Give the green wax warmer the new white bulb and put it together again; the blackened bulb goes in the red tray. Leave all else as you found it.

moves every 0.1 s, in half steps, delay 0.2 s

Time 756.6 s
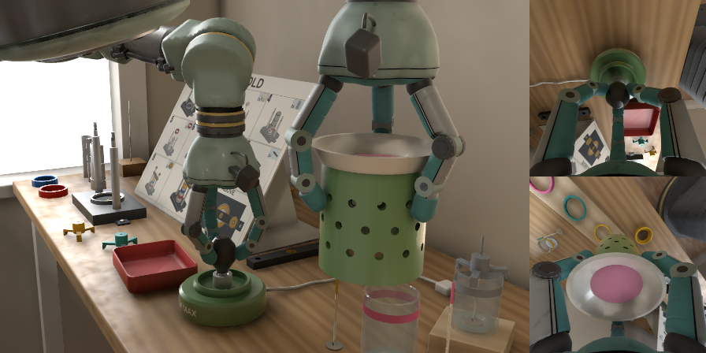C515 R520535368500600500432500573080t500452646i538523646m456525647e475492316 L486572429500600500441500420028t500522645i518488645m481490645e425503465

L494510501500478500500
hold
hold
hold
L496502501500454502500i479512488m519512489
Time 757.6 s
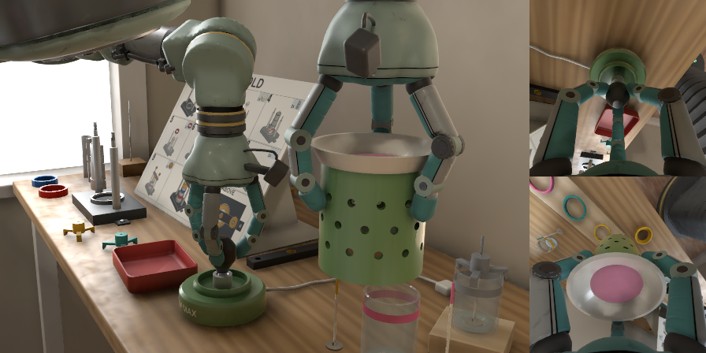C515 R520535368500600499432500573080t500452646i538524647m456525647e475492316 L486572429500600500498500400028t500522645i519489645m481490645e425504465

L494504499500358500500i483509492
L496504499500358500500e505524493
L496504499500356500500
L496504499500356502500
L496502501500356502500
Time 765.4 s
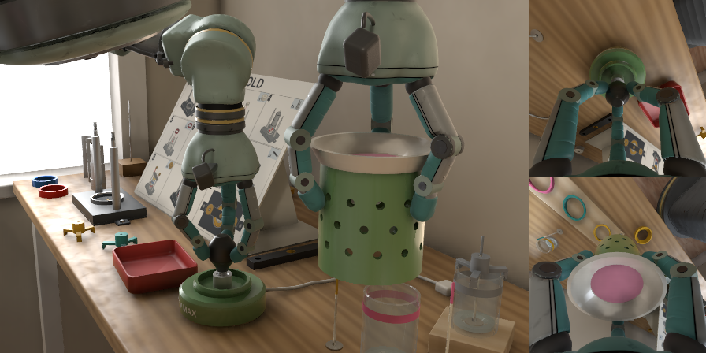C515 R520535368500600499432500573080t500453646i539524647m456526647e475492316 L486571430500600500407500463028t500523646i520489646m481489646e424500464

L496498501500394500500e503518496
L496498501500372500500i484510491
L496498501500364500500
L496498501500362500500
L496500501500362498500
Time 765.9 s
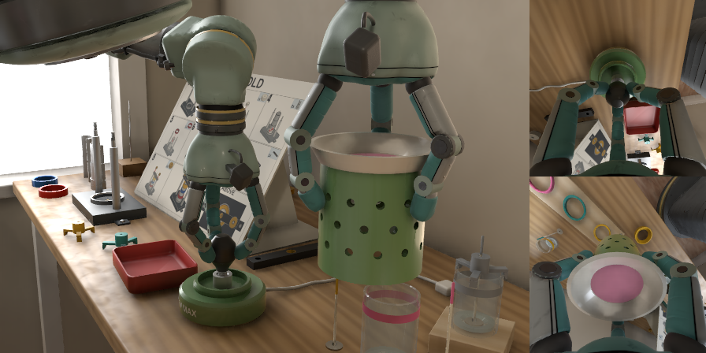C515 R520535368500600499432500573080t500453646i539524647m456526647e475492316 L486571430500600500457500410028t500523646i520489646m482490646e425502464

L498500502500360498500
L498500502500360500500
L498500502500360500500
L498502502500362500500e503526496
L498502502502362500500
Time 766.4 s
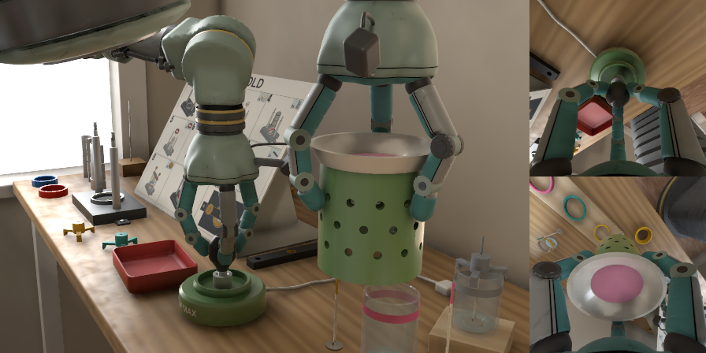C515 R520535368500600500432500573080t500453646i539524647m456526647e475492316 L486571429500600500542500409028t500523646i520489645m482490646e425504465

L497502504500360500500
L497500504500360500500
L496500503500360500500
Rt499518497i468490490m536484489 L496500503502360500500
L496500503502360500500
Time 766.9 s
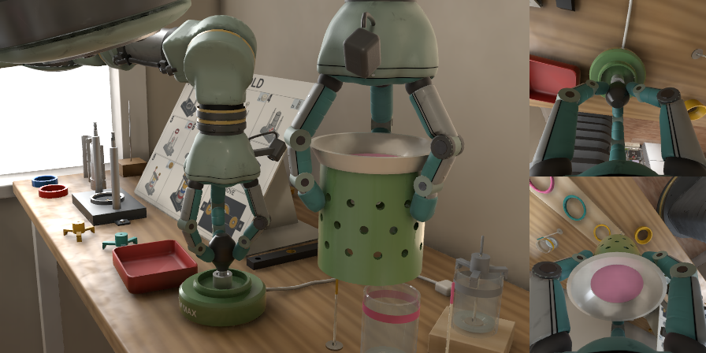C515 R520535368500600500432500573080t500453646i539524647m456526647e475492316 L486571429499600500599500484028t500522646i520489645m481490646e425507465

L496500503500360500500
L496500503500362500500
L496500503500362500500
Re503500508 L496500503500360500500e503528494
L496500503500360500500
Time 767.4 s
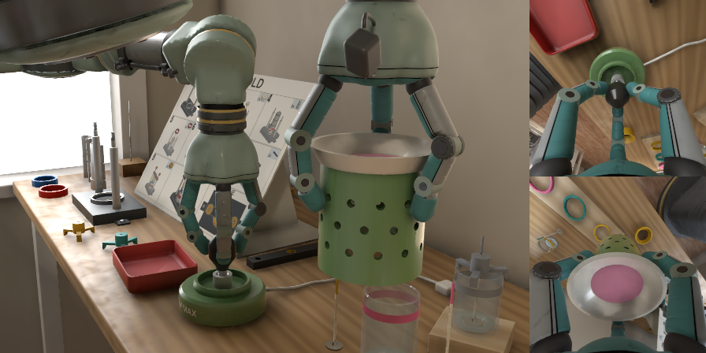C515 R520535368500600499432500573080t500453646i539524647m457526647e475492316 L486571429500600499561501579028t500522646i520489645m481489646e425510466

L494500503500360500500
L494500501500360500500
L494500501500360500500
L494500501500362500500
L494500501500362502500i484511491m516509492
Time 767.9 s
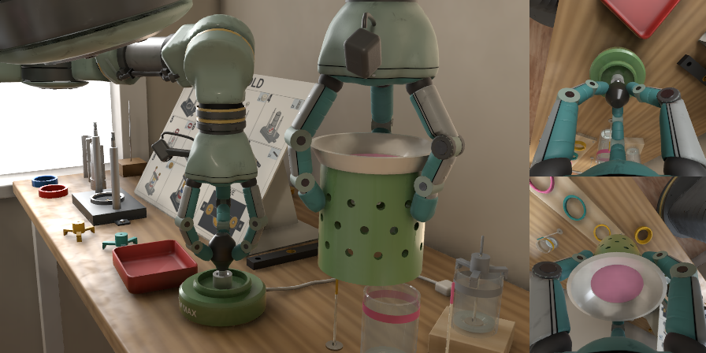C515 R520535368500600499432500573080t500453646i539524647m457526647e475492316 L486571429501600500468501595028t500522645i520488645m482489646e424514466

L494500501500362502500
L494500501500384502500
L494500501500426500500
Rt499517497i467491490
hold
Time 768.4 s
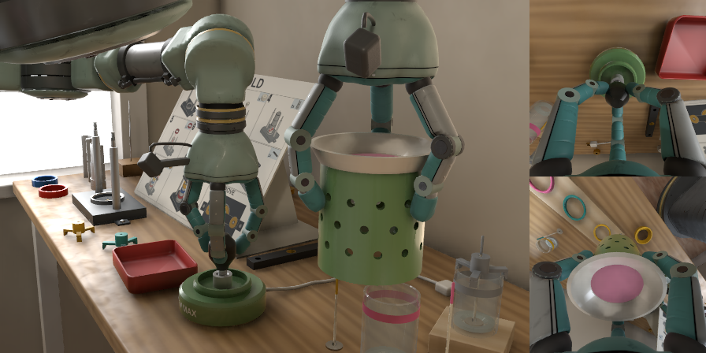C515 R520535368500600499432500573080t500453646i539524647m457526647e475492316 L486571430500600500410500544028t500522645i520489645m482489646e424518466

L496500499500498500500
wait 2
L494500499500502500500t500490496i487508494m511508495
L494500499500504500500t500497499i495503498m504503498
L494500501500508500500t500501500i501500500m499500500e503512490
L496500501500516500500t500502500i502499500m499499500e503508490
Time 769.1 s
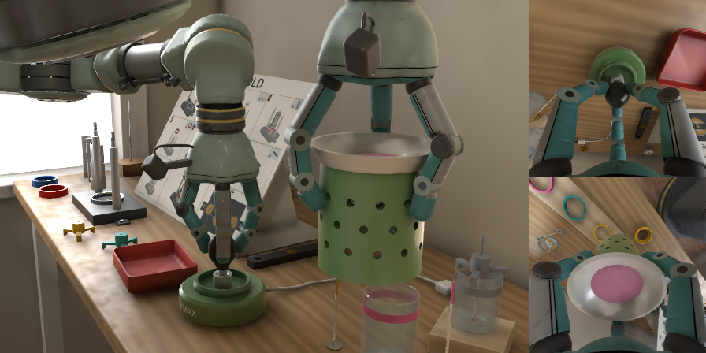C515 R520535368500600499432500573080t500453646i538525647m456526647e475492316 L486571430501600500409501542029t500523646i520488646m481489646e424518466

L496500499500550500500t500503500i503499500m498498500
L496500499500590500500t500503500i503499500m498498500
L496496499500620500500m498498500
L494496501500634500500i501500500m497498500
L496496501500638500500t500502500i501499500m497499500
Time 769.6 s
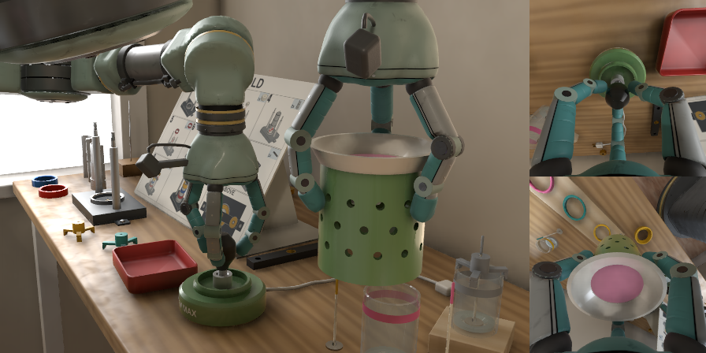C515 R520535368500600499432500573080t500453646i538525647m456526647e475492316 L486571429500600500433500574037t500526646i524487646m478487646e424517466

L496496501500638500500
L496496499500638500500t500502501i501499501
L496494499500638500500m499499501
L496496499500638500500
L496496501500638500500
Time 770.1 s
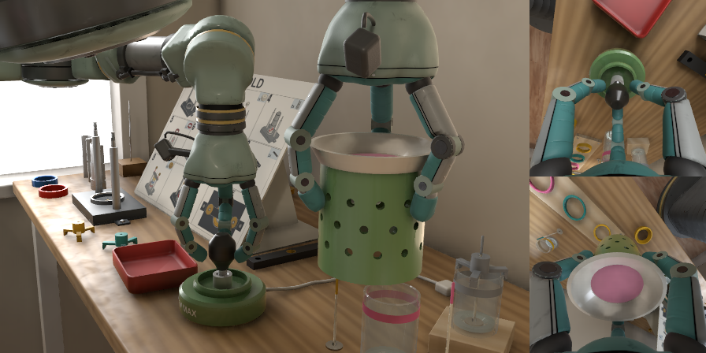C515 R520535368500600499432500573080t500453646i538525647m456526647e475492316 L486571429500600500523500597041t500529647i525486646m476486646e425512466

L496496501500638500500
L496496499500640500500e504488488
L496494499500640500500
L494496499500640500500
L496496501500638500500
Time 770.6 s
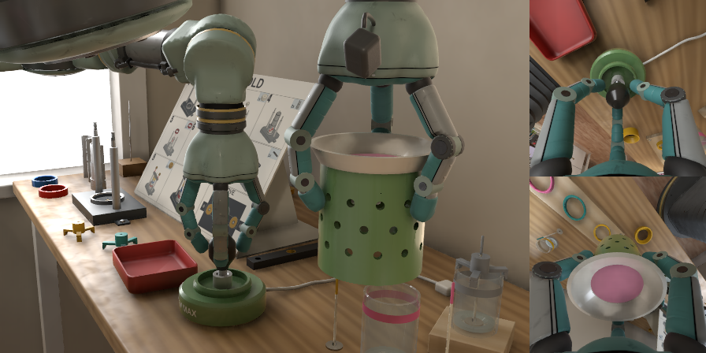C515 R520535368500600499432500573080t500453646i538525647m456526647e475492316 L486571429499600500594500535042t500529647i526486647m475485647e425508465

L496496501500638500500
L496496501500638500500
L496496501498638500500
L496496501498638500500
L496496501500638500500
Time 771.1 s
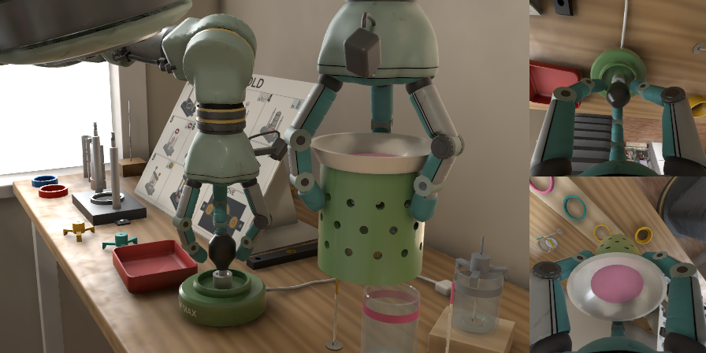C515 R520535368500600499432500573080t500453646i538525647m456526647e475492316 L486571429500600500575501434042t500529647i526486647m475485647e425504465

L496496501500640500500e503496490
L496496499500640500500
L496496499500640500500
L494496499500638500500
L494496501500638500500
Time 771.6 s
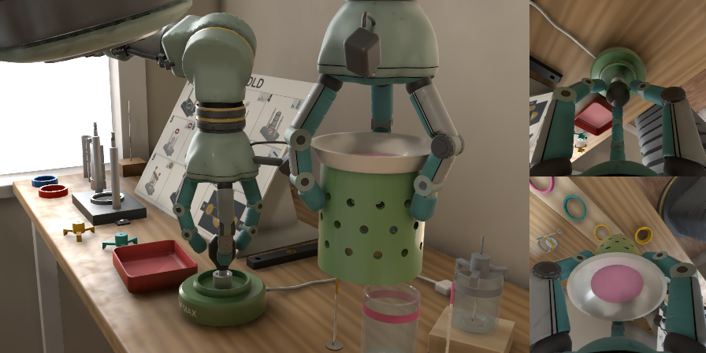C515 R520535368500600499432500573080t500453646i538525647m456526647e475492316 L486571429500600501497501400042t500529647i526486647m475485647e425502465

L496496501500638500500
L496496501500638500500
L496496501500632500500
L496496499500596500500
hold
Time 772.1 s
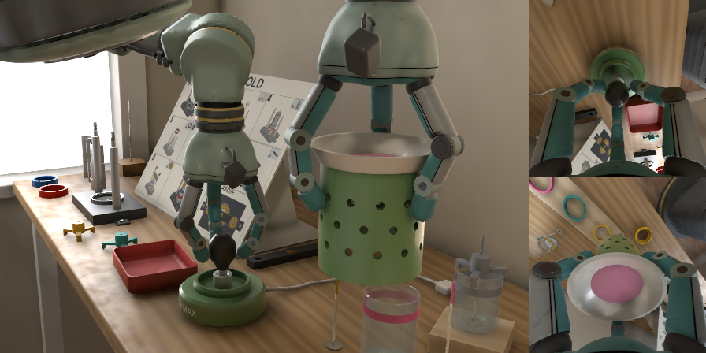C515 R520535368500600499432500573080t500453646i538525647m456526647e475492316 L485570429500600501416501446042t500529647i526486647m475485647e424500464

hold
hold
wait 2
Lt500491500i492504500m508505500
Lt500488500i489506500m511507500
Lt500488500i489506500
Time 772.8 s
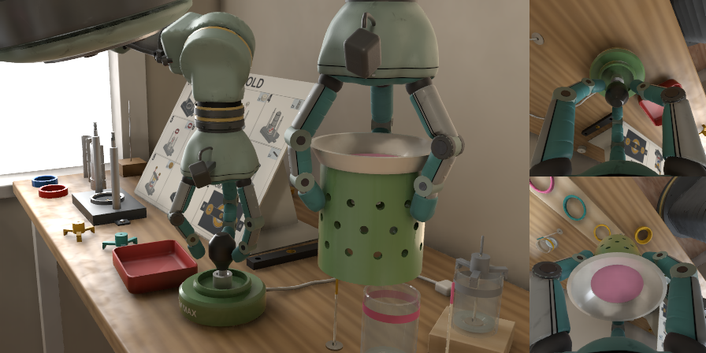C515 R520535368500600499432500573080t500453646i538525647m456526647e475492316 L485570429500600501406501466042t500529647i525486647m475485647e424499464

Lt500498498i495503497m505503497
Lt500494496i490506494m510506494
Lt500490493i484509490m516509490
L496496501500478500500t500488494
L494496501500436500500e503514496
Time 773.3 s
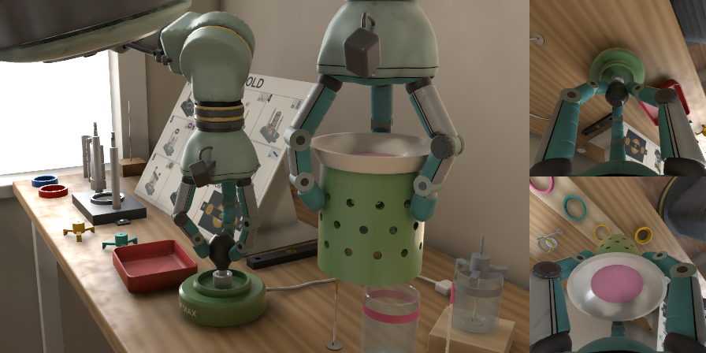C515 R520535368500600499432500573080t500453646i538525647m456526647e475492316 L486570429500600501406501466029t500522647i520489647m480488647e424499464

L494496501500396500500m515509492
L494496501498372500500i483509492
L496498501500364500500i483509491
L496498501500360500500t500487494i481510490m517511490
L496498501500360500500
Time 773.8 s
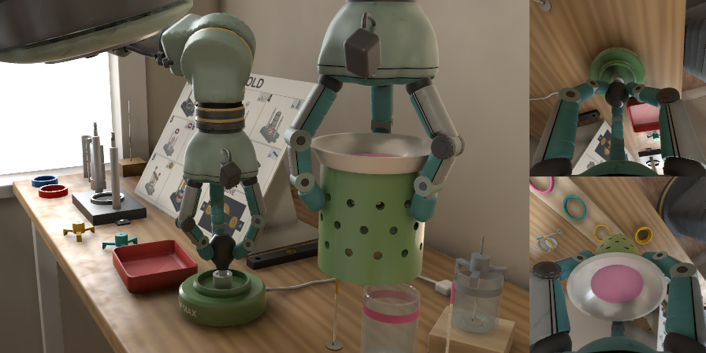C515 R520535368500600499432500573080t500453646i538525647m456526647e475492316 L485571429500600500445500416028t500522646i521489646m481488646e424501465

L496498501500360498500i481509490
L496500501500360500500m516510491
L496500501500360500500e503522496
L496500501500360500500
L494500501500360500500
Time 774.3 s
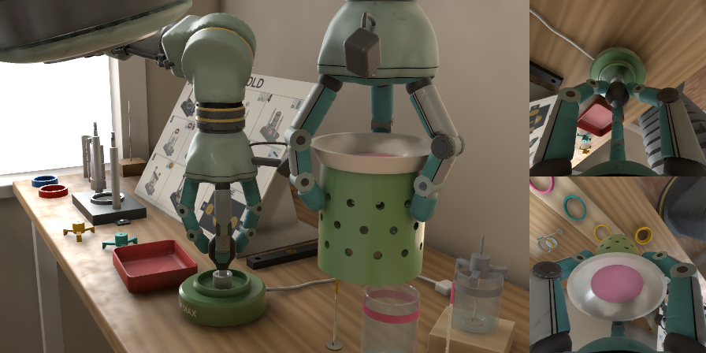C515 R520535368500600500432500573080t500453646i538525647m456526647e475492316 L486571429500600500530500405028t500522646i520490646m481489646e425503465

L494500501502360500500
L494500501500360500500
L494500501500360500500
L494500501500360500500e503522496
L494500501500360500500
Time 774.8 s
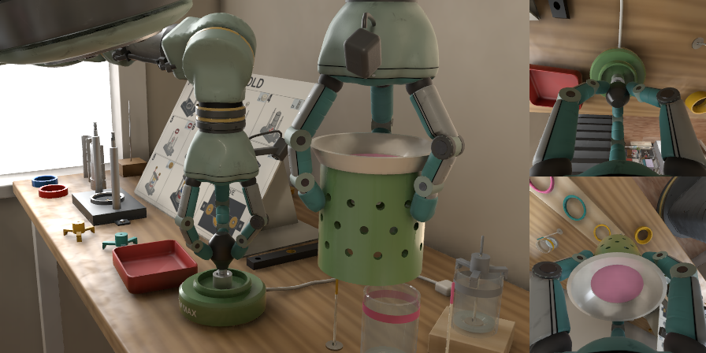C515 R520535368500600499432500573080t500453646i538525647m456526647e475492316 L486570429500600500596500472028t500522646i520490646m481489646e424506466

Rt499517497i467489490m536485489 L494500501500360502500
L494500501500360502500
L494500501500360502500
Re503502506 L494500501500362500500e503528492
L494500501500362500500
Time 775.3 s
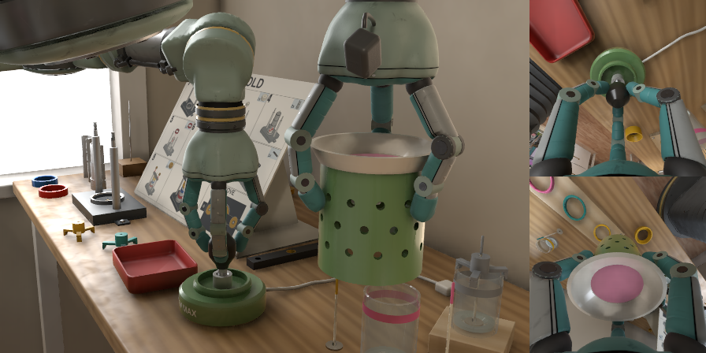C515 R520535368500600499432500573080t500453646i538525647m456526647e475492316 L486570429500600500576500565028t500522646i520490646m481489646e425509466

L494500501500360500500
L494500501500360500500
L494500501500360502500
L494500499500360502500
L494498499500360500500
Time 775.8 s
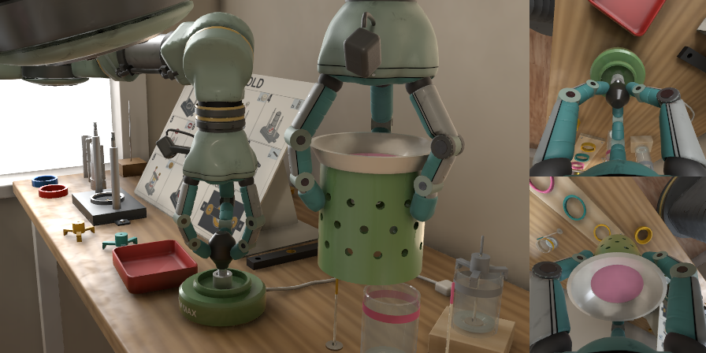C515 R520535368500600500432500573080t500453646i538525647m456526647e475492316 L486570429501600500479500598028t500522646i519489646m480489646e424513466

L494498499500360500500
L494500499500384500500
L494500499500426500500
L494500499500466500500
hold
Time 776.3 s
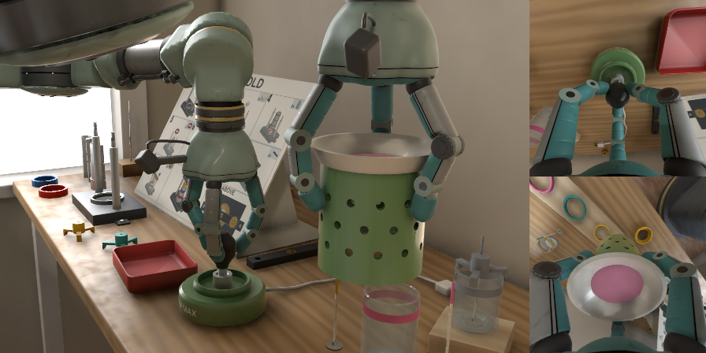C515 R520535368500600499432500573080t500453646i538525647m456526647e475492316 L486570429500600500414500551028t500521645i519489646m481489646e424517466

hold
hold
L496496501500500500500
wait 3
L496498499500504500500t500489496i485509493m515509493
L494500499498506500500t500495498i494504497m507504497
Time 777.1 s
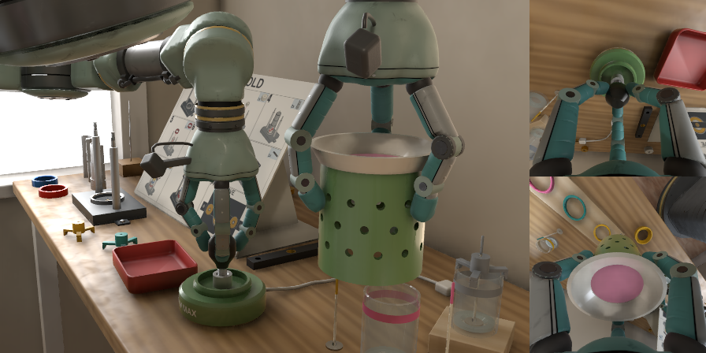C515 R520535368500600499432500573080t500453646i538525647m456526647e475492316 L486570429500600500409500543028t500522646i520489646m481489646e424517466

L494500499498508500500t500501500i501500500m499500500
L494500501498514500500t500502500i502499500m499499500
L496500499500548500500t500503500i502499500m498498500
L496498499500588500500t500504500i503498500m497498500
Rt499516497 L496496499500622500500
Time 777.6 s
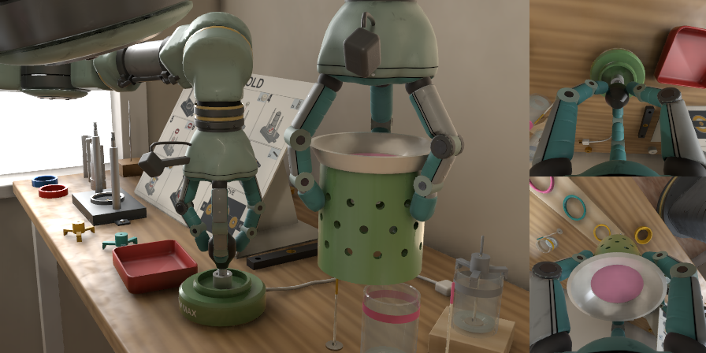C515 R520535368500600499432500573080t500453646i538525647m456526647e475492316 L485571429500600500417500556034t500524646i522487646m478487647e424517466

Rt499516497 L496494499500636500500i502499500
Rt499517497 L498494502500640500500t500502500m499499500
Rt499517497 L498494502500640500500i501499500m499499500
Rt499516497 L498494500500640500500t500502501
Rt499516497 L496494499500640500500
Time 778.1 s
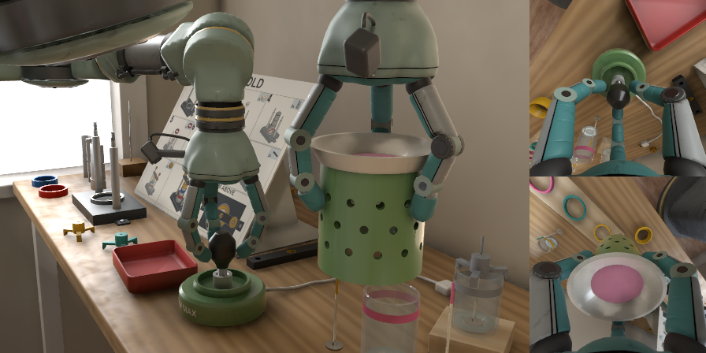C515 R520535368500600499432500573080t500453646i538525647m456526647e475492316 L485570429500600500487500599040t500528646i524486646m476486647e425512466

L496494499500640500500i501500501
L496496501498640500500
L496494501498640500500i501500500e501492494
L498496502498640500500
L496494501500640500500
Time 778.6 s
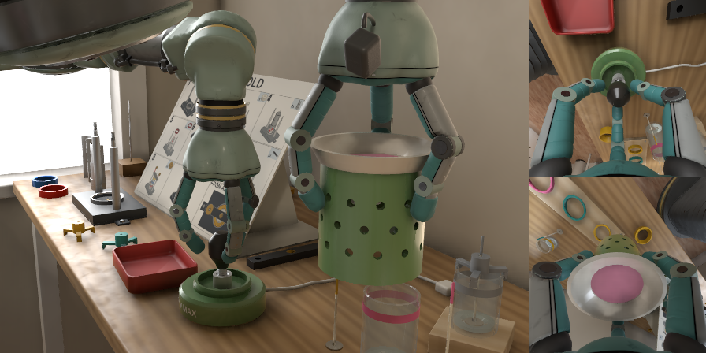C515 R520535368500600499432500573080t500453646i538525647m456526647e475492316 L486570429499600500582501558042t500529647i525485647m475485647e425507465

L496496499500634498500
L496496499500596498500
L496496499500554500500
hold
hold
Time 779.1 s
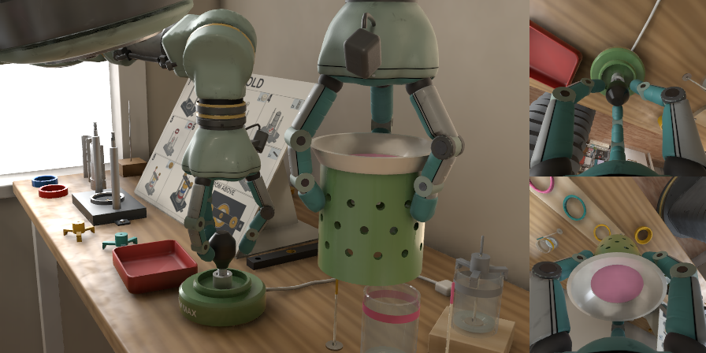C515 R520535368500600499432500573080t500453646i538525647m456526647e475492316 L486569429500600500600500491042t500529647i526485646m475485647e425505465

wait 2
Lt500491500i493504500m507504500
Lt500488500i490506500m510506500
Lt500488500i490506500m510506500
Lt500500499i499500500m505503500
Lt500493496i493504496m507504496
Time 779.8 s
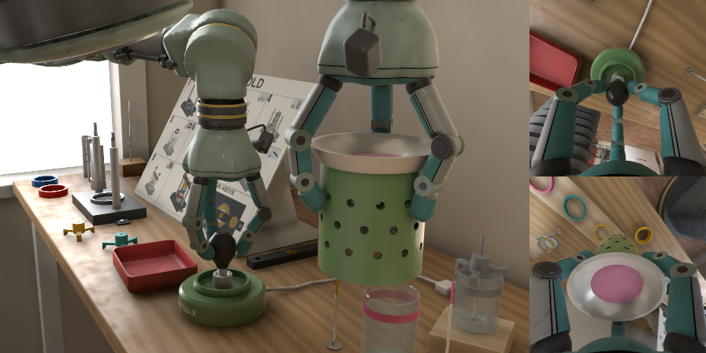C515 R520535368500600499432500573080t500453646i538525647m456526647e475492316 L486569429499600500599501489030t500523648i521488647m480488647e425505465

Lt500487494i486509492m514508492
Lt500486494
Lt500487495
L496498501500476498500
L496498501500434498500
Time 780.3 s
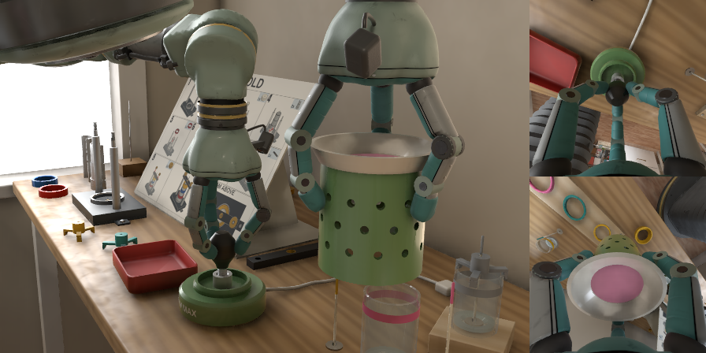C515 R520535368500600499432500573080t500453646i538525647m456526647e475492316 L486570429499600500599501489028t500522647i520488646m482489647e425505465

L496498501500392500500m512508493
L496500501500368500500
L496500501500360500500
L496500501500358500500t500486494i484509492m514509492
L494500501500358500500t500485493i482510491m516511491e500530498
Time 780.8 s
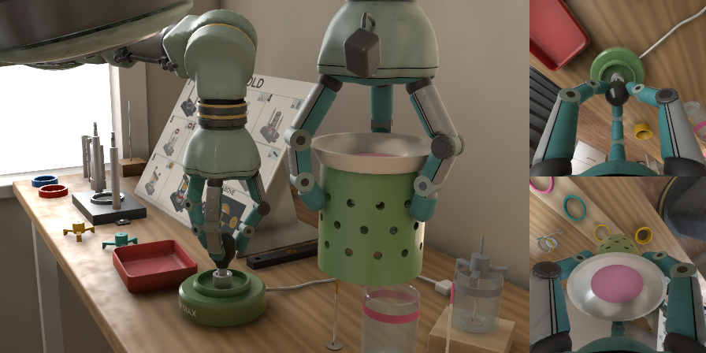C515 R520535368500600499432500573080t500453646i538525647m456526647e475492316 L486570429500600500585500553028t500522647i520489646m482489646e425507465

L494502501500358500500t500483493i481511490m517512490
L494502499500358500500
L494502499500358500500m518511490
L494504499500358500500
L494504499500358500500
